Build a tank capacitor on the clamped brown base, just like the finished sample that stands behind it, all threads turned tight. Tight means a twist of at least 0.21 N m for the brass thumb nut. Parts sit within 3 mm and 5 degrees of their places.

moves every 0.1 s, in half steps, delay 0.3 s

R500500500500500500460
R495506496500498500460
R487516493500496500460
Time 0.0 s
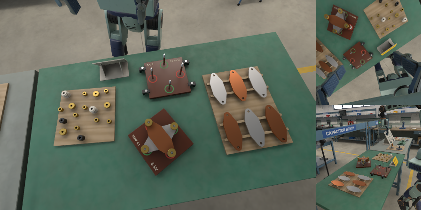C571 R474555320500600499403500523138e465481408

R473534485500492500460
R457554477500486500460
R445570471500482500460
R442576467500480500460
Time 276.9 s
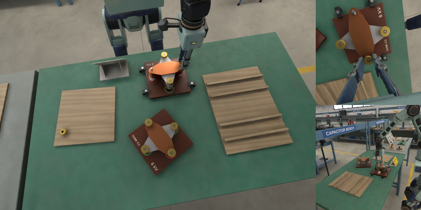C571 R524622337501600499496501600027e500492398

R500502500500618500500e541514524
R500502500500588500500
R500502500500542500500
hold
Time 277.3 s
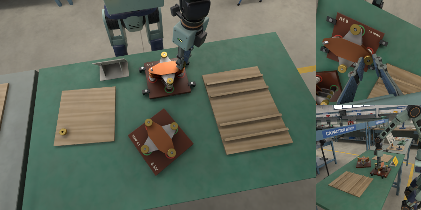C571 R524622338501600499582500557027e509495404

hold
R500502500500500500510
hold
hold
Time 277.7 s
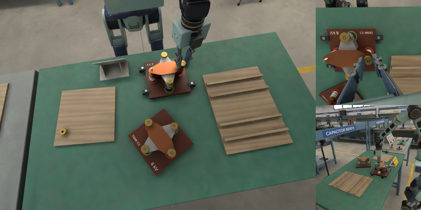C571 R525622338500600499591500541027e511496405

hold
R500500500500492500500
R500500500500450500500
R500500500500406500500
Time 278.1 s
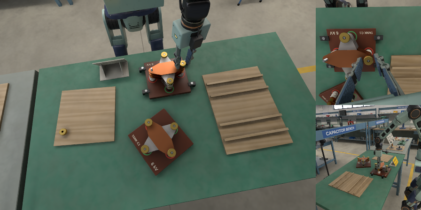C571 R525622338500600499591500541037e511496405

R500498500500388500500
R500500500500382500500
R500500500500382500500
R498500501500384500500
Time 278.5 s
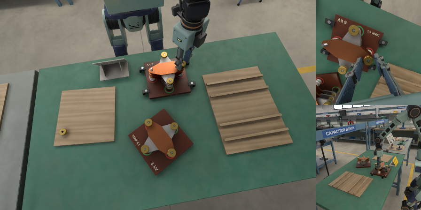C571 R524622338500600499554500584037e506494402

R500498500500384500500
R500500500500386500500
R500500500500382500500
R500500500500384500500
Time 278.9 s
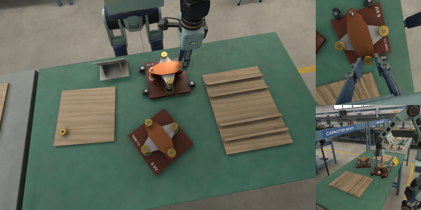C571 R524622338501600499468501595037e499492398

R500500500500384500500
R499500498501384502500
R500500500501384502500
R500500500500384500500
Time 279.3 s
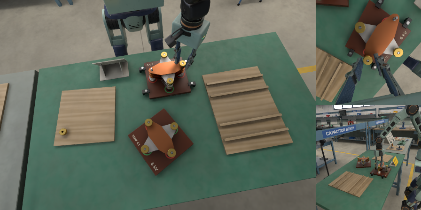C571 R524622338501600499411501545037e495491395

R500500500500384500500
R500500500500384500500
R500500500500384500500
R500500500500384500500
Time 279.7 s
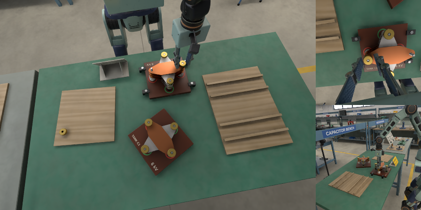C571 R524622338500600499409500459037e489491391

R500500500500384500500
R500500500500382500500
R500500500500384500500
R500500500500386500500e482504486
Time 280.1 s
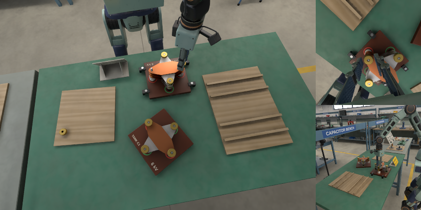C571 R524622337501600499474499403037e484491388

R500500500500384500500
R500500500498384501500
R499500498498384501500
R500500500500384500500
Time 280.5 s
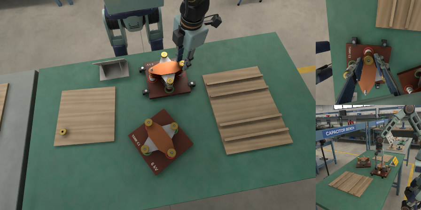C571 R524622337501600499559499419037e479492384

R500500500500384500500
R500500500500384500500
R500500500501384502500
R502500499500392500500
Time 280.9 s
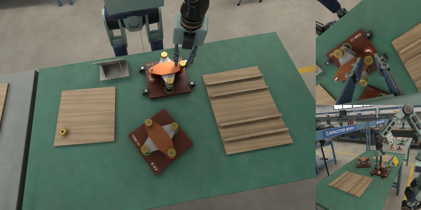C571 R524622337501600499600499506037e471494379

R500500500500434500500
R498500501500478500500
R501500502
hold
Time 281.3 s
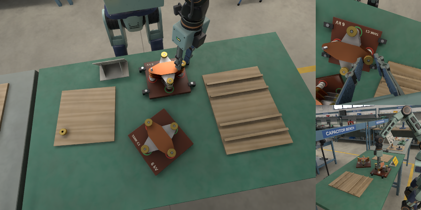C571 R524621337500600499571500570037e465497374

R500500500500502500463
hold
hold
hold
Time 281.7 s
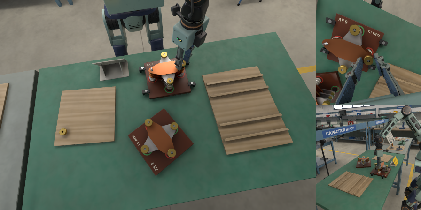C571 R524621337500600499570501572037e465497374

hold
hold
R500500500500508500500
R500500500500548500500
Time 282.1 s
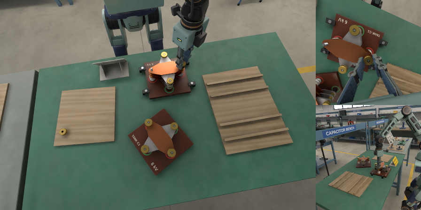C571 R524621337500600499570501571027e465497374

R500500500500590500500
R500502500500610500500
R500502500500612500500
R500502500500614500500
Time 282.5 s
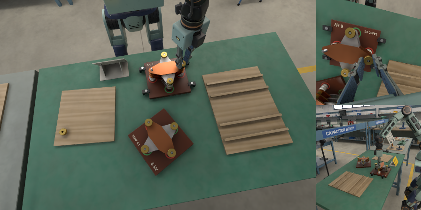C571 R524621337500600499586500551027e467496375

R500502500500614500500
R500502500500614500500
R500502500500614500500
R500502500500614500500
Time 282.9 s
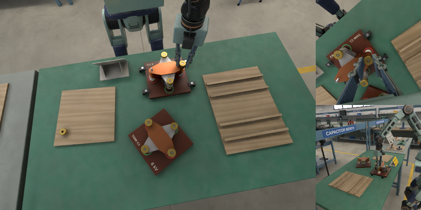C571 R524622337500600499595499470027e473494380

R498502501500612500500
R498502501500614500500
R497502500500612500500
R497502500500612500500
